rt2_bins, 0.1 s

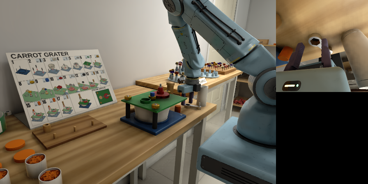R 388 -142 31, 0 0 -100, -22 -98 0, 44. Camera -3 691 328, 64 -72 -28, -75 -67 2

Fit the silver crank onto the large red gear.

0 128 129 125 128 128 128 98
